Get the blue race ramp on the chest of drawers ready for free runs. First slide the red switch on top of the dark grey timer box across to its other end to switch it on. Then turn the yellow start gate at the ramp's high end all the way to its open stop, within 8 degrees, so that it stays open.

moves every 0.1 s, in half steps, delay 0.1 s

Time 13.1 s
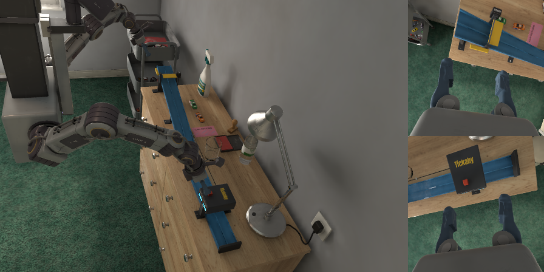C541 R535720439540590515533501406071e453650426 L458705639547587516533500406072e405655579

hold
hold
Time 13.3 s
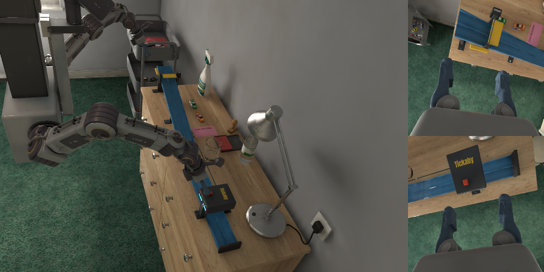C541 R535720439540590515533501406071e453650426 L458705639547587516533500406072e405655579

done
